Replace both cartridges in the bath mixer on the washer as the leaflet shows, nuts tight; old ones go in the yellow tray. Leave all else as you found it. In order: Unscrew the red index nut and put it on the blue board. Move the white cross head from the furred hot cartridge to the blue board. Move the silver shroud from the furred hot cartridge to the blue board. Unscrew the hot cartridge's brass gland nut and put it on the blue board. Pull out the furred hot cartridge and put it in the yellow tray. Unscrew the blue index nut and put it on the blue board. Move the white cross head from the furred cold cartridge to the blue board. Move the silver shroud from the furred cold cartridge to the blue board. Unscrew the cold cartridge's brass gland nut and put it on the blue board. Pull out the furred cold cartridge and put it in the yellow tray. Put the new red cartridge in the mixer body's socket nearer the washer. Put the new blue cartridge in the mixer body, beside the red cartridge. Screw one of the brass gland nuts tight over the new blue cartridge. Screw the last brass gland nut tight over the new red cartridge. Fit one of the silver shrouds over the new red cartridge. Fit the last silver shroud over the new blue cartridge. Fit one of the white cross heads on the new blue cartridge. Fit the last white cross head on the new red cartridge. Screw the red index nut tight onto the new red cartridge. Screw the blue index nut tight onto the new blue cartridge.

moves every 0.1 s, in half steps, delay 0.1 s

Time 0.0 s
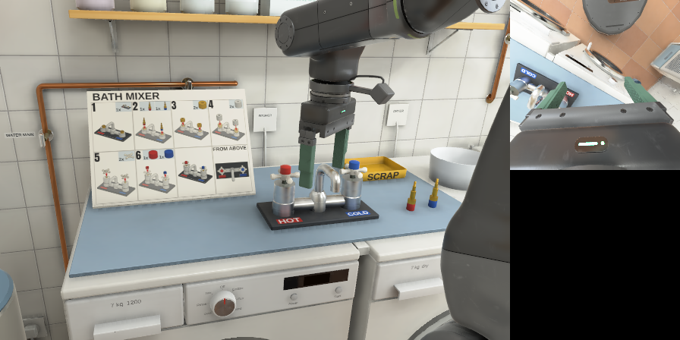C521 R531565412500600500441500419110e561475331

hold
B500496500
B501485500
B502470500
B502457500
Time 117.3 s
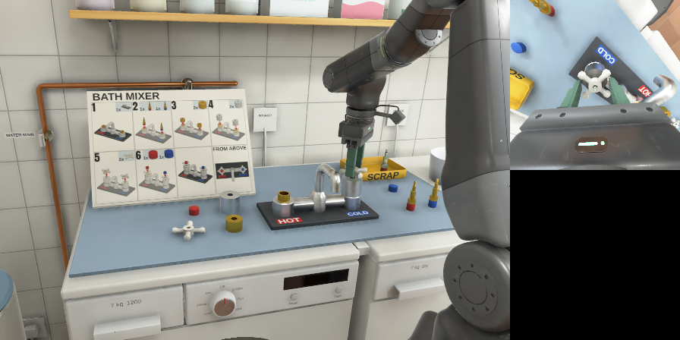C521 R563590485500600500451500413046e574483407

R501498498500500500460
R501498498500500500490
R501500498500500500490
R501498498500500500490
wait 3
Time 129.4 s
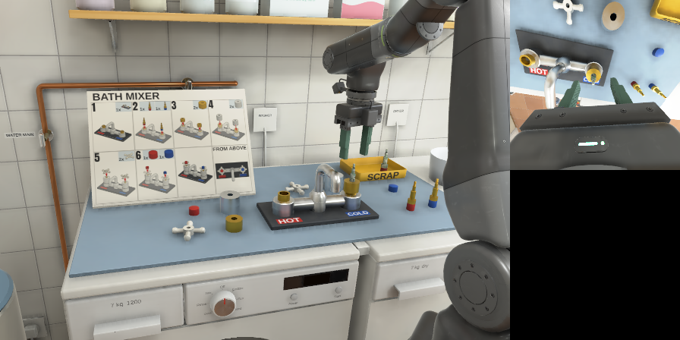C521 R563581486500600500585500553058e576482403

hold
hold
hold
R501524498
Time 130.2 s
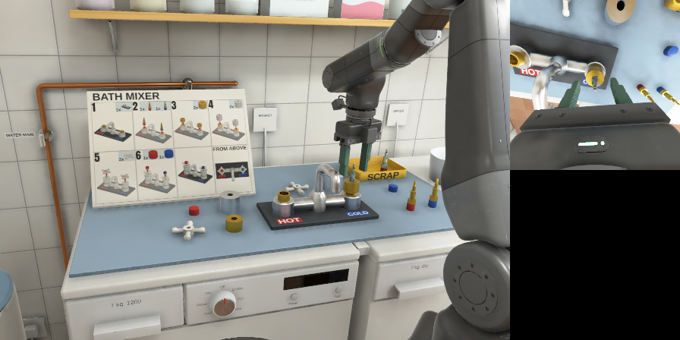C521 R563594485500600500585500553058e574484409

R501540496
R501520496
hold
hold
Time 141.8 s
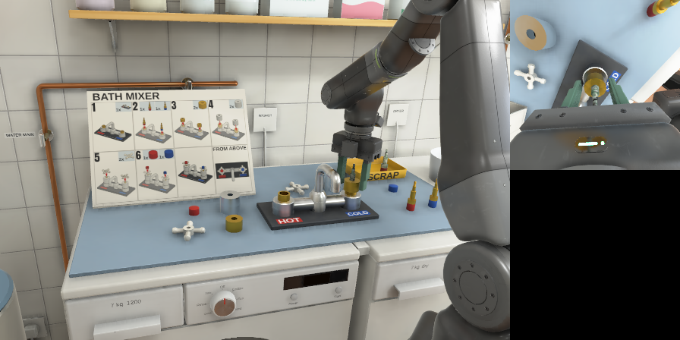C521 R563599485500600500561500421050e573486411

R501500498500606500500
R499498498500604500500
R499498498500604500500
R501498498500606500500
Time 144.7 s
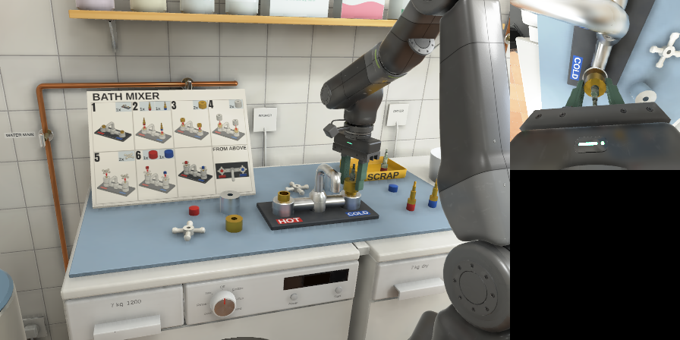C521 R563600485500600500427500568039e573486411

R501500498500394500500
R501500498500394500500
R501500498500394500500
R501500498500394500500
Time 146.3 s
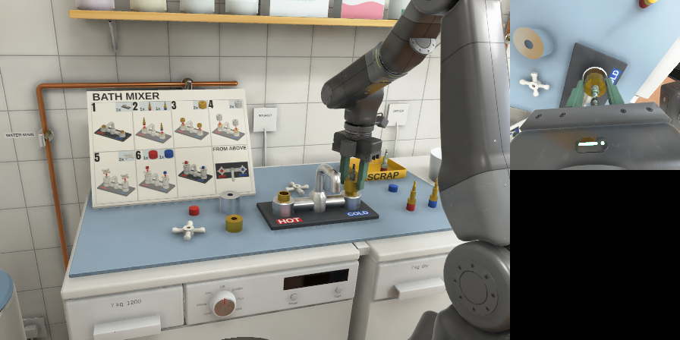C521 R563599485500600500580500440039e573486411

R499500498498394499500
R501500496498402499511
R501500496500440500500
R501500496500480500500
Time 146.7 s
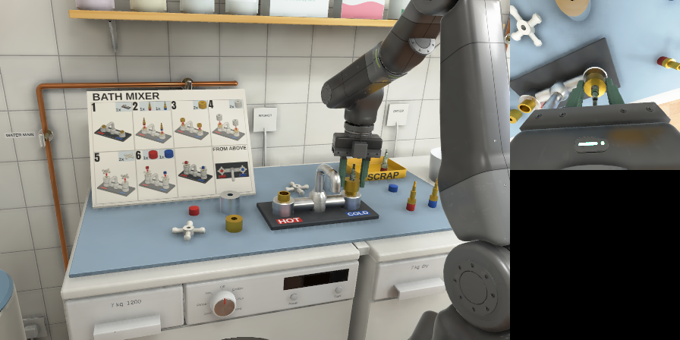C521 R563599485500600500599500510039e573486411

hold
R499500498500508500500
R499498498501546498500
R501498498501584498500
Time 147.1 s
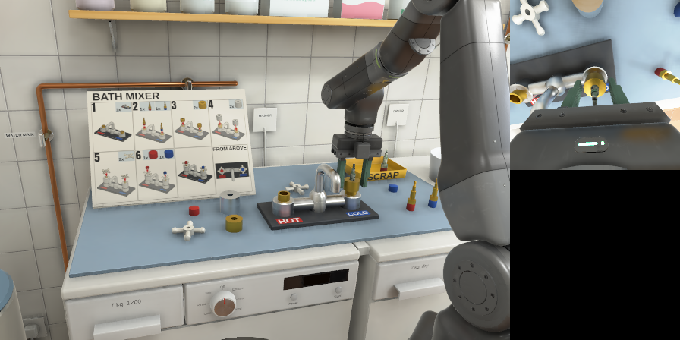C521 R563600485500600500600500507050e573486411

R501498498500602500500
R501498498502606501500
R501498498502606501500
R501498498500606500500
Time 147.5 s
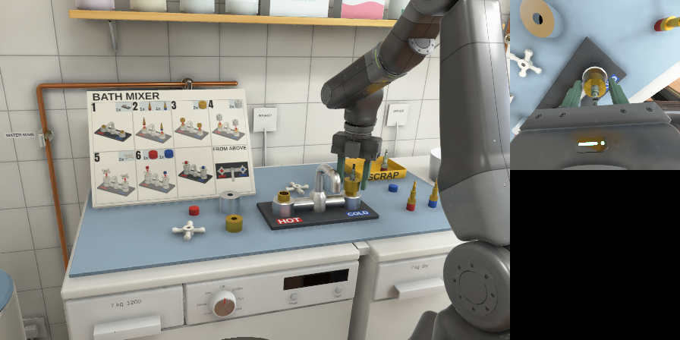C521 R563600485500600500576500435050e573486411

R501500498500606500500
R499500498500604500500
R499498498500604500500
R501498498500606500500
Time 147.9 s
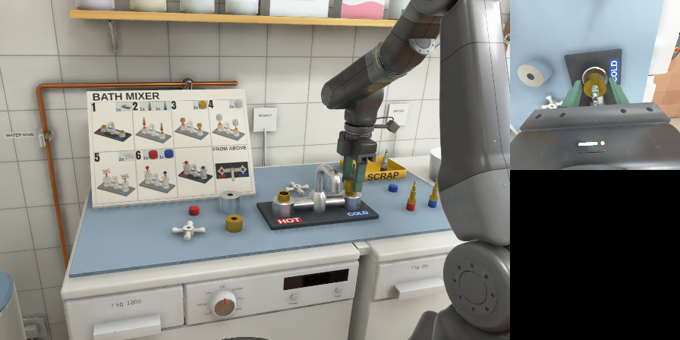C521 R563600485500600500505500400050e573486411

R501498498500606500500
R501498498500606500500
R501498498500606500500
R501500498500606500500
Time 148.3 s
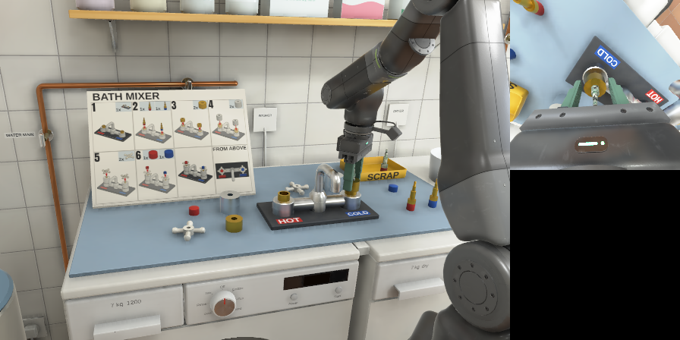C521 R563599485500600500431500428050e573486411

R499500498500604500500
R499498498500604500500
R501498496500606500500
R501498496500606500500
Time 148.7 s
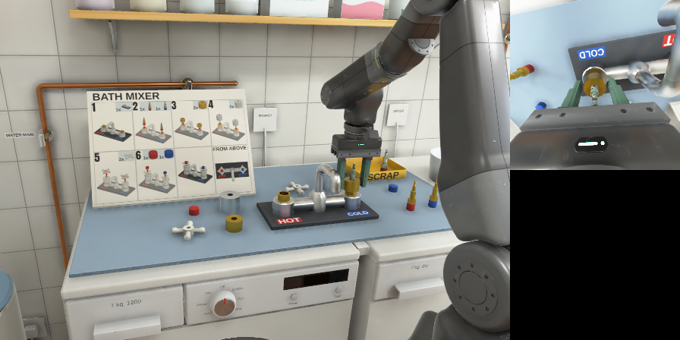C521 R563600485500600500400500501050e573486411

R501498498500606500500
R499498498500606500500
R501500498500604500500
R501498498500604500500
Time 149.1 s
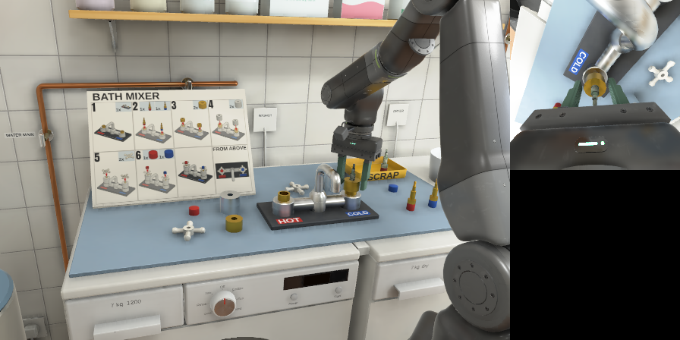C521 R563600485500600499432500573050e573486411

R501498498502606501500
R499498498502598499500
R499498498500560500500
R501498498500520500500
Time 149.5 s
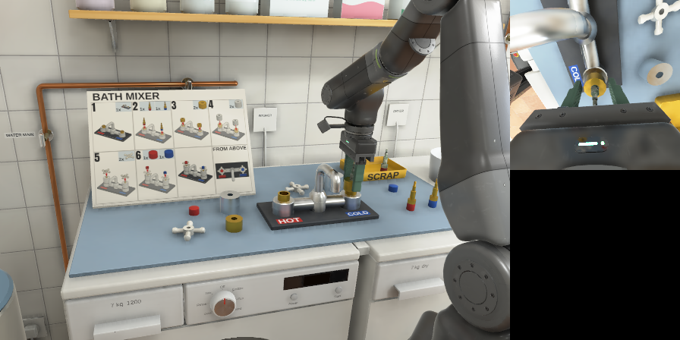C521 R563599485500600500499500600050e573486411

hold
R499500498500500500460
R499500498500500500460
R501498498500500500460
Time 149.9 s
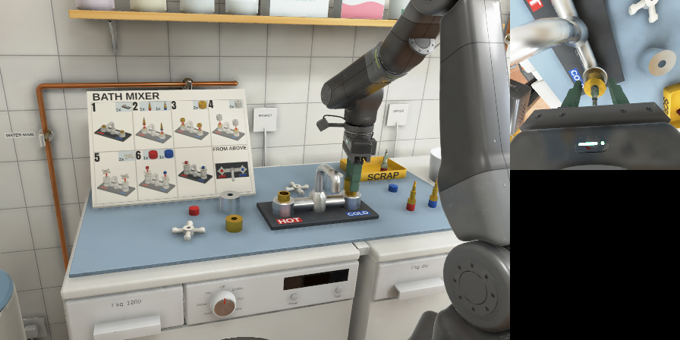C521 R563600485500600500503500600050e573486411

R501498496500500500460
R501498498500500500490
R501498498500500500490
R501498498500500500490
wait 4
R501494498
R501492498500492500500
R501492498500454500500
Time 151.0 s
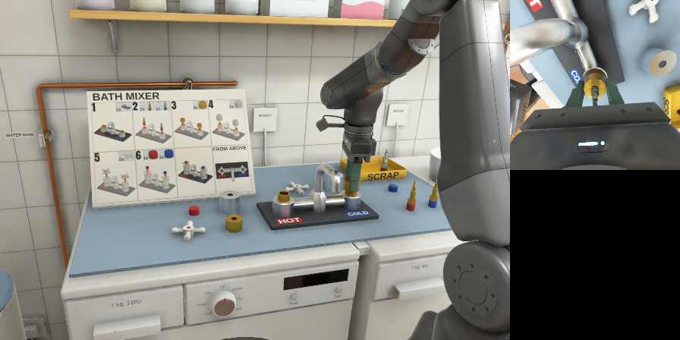C521 R563600485500600500502500600039e573486411

R501492498500414500500
R501492498500398500500
R501492498500396500500
R501492498500394500500
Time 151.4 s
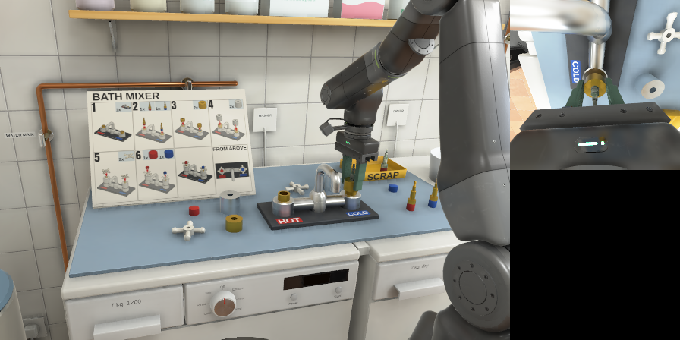C521 R563600485500600500442500582039e573486411

R501492498500394500500
R501492498500394500500
R501492498500394500500
R501492498500394500500
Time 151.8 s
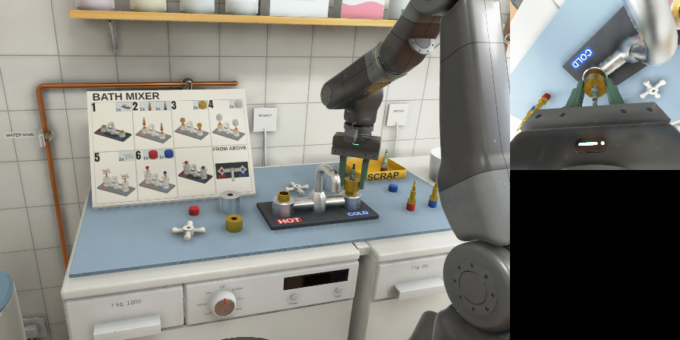C521 R563600485500600500401500514039e573486411

R501492498500394500500
R501492498500394500500
R501492498500396500500
R501492498500396500500
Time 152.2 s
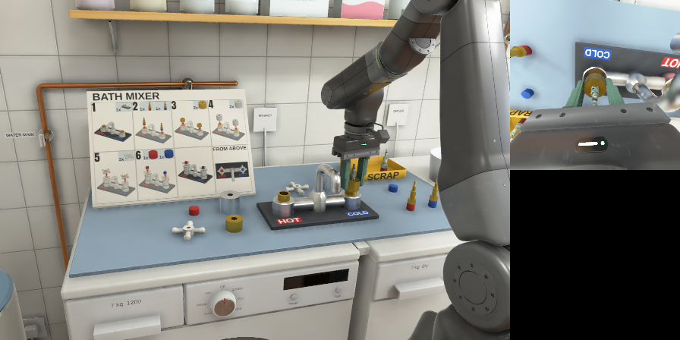C521 R563600485500600500422500438039e573486411

R499492498500394500500
R499492498500394500500
R499492498500394500500
R499492498500394500500
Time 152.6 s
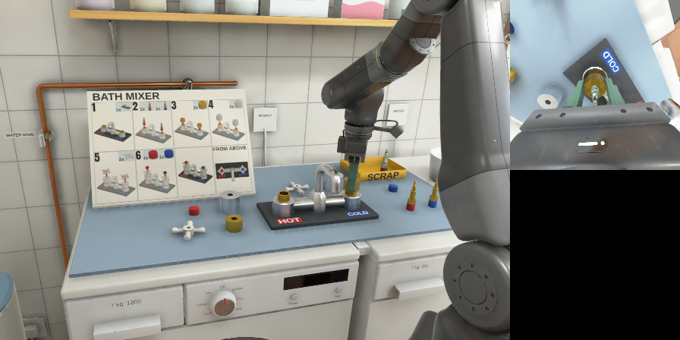C521 R563599485500600500491500400039e573486411

R499492498500394500500
R499492498500394500500
R499494498500394500500
R499494498500394500500
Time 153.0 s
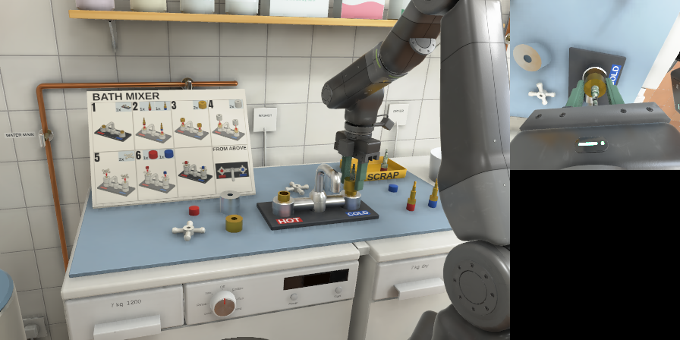C521 R563599485500600500567500425039e573486411

R499494498500394500500
R501496496500396500500
R501500496500402500500
R501500496500440500500
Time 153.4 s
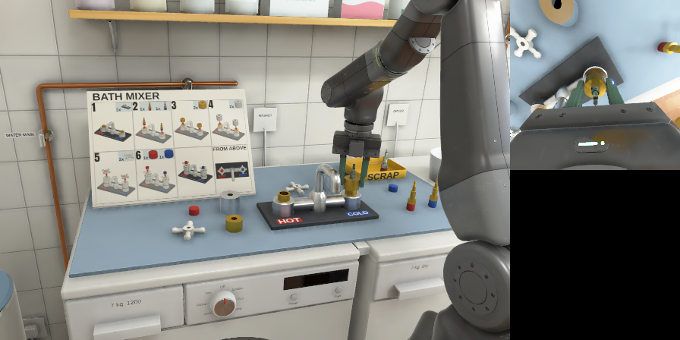C521 R563599485500600500600500496039e573485411

R499498498500480500500
hold
hold
R501476496
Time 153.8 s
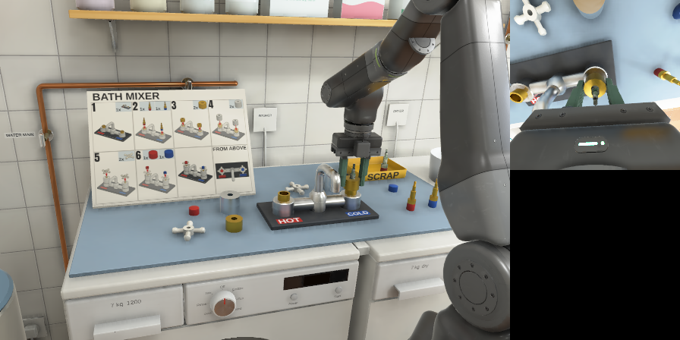C521 R563599485500600500599500514039e573486411

R501454496
R501442498
R501440498
R501440498
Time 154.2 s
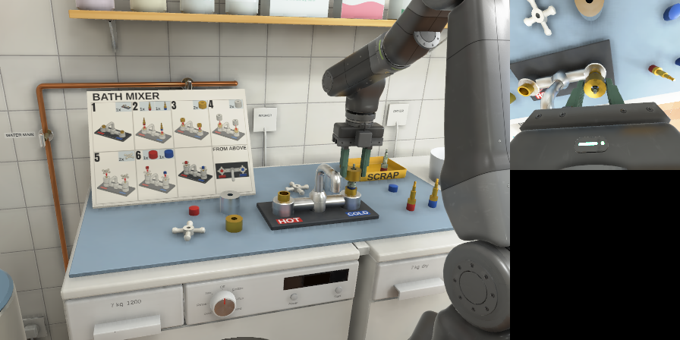C521 R563589485500600500599500514039e575483405

R502444501
R512458516500502500500
R524478534500506500500
R538508555500510500500
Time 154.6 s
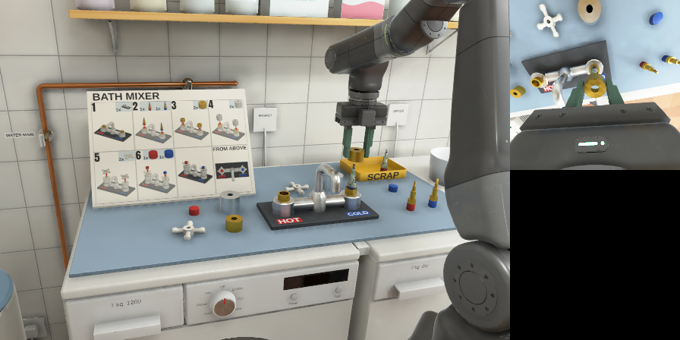C521 R565579488500600500599500512039e576483405

R549536568500512500500
R550556573500512500500
R546566565502512499500
R539576553502510499500
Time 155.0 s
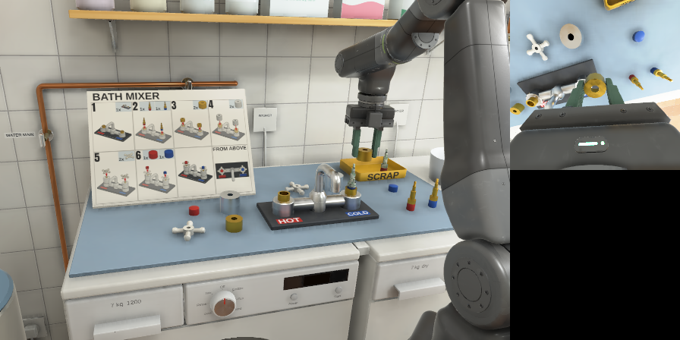C521 R575588503500600499600500504039e577490422

R532584542502508499500
R521584529502508501500
R512576516502508501500
R505558504
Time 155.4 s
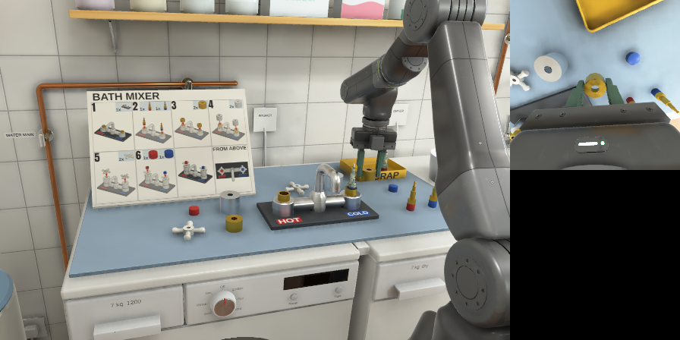C521 R581606512500600500600500497039e578499434

R501540498500502500500
R499518498
R501504498
hold
